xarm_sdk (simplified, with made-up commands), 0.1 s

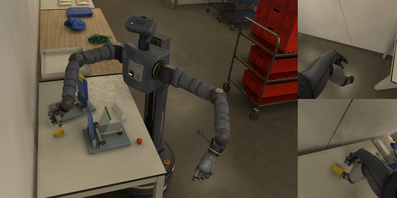R 637 -133 887, 0 0 -100, 5 -100 0, 27, tips 15 26 124, 24 68 125, 6 68 125, -10 40 66, -21 39 60. L 432 695 943, 9 -30 -95, -94 -33 1, 30, tips 15 -16 124, 15 -77 126, 7 -44 74, -10 -40 66, -22 -39 60. Base. Camera 1298 1094 1986, -64 -52 -56, -66 75 5
right.set_servo_cartesian([636.9, -133.1, 886.9, 180.0, -0.1, 3.1])
right.set_gripper_position(242)
right.move_thumb(14.6, 25.9, 124.0)
right.move_index(24.0, 68.4, 125.0)
right.move_middle(6.0, 68.0, 125.3)
right.move_ring(-9.9, 40.3, 66.1)
right.move_little(-21.1, 39.2, 59.6)
left.set_servo_cartesian([432.0, 694.8, 942.7, 179.2, -18.5, -70.5])
left.set_gripper_position(263)
left.move_thumb(15.1, -15.7, 124.3)
left.move_index(15.2, -77.2, 125.6)
left.move_middle(6.5, -43.6, 73.8)
left.move_ring(-9.9, -39.9, 65.9)
left.move_little(-21.5, -38.8, 59.7)
base.move(0.0, 0.0, 0.0)

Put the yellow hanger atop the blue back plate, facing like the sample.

right.set_servo_cartesian([637.6, -133.8, 876.6, 180.0, -0.2, 3.1])
right.set_gripper_position(259)
right.move_thumb(14.7, 25.2, 124.0)
right.move_index(24.2, 68.9, 125.0)
right.move_middle(6.0, 68.5, 125.3)
right.move_little(-21.4, 39.6, 59.1)
left.set_servo_cartesian([432.3, 694.7, 943.2, 179.2, -18.5, -70.5])
left.set_gripper_position(264)
left.move_thumb(15.0, -15.5, 124.3)
left.move_index(15.2, -77.1, 125.6)
left.move_middle(6.5, -43.4, 73.7)
left.move_ring(-10.0, -40.3, 65.9)
left.move_little(-21.4, -39.0, 59.8)
base.move(0.1, 0.0, 0.0)
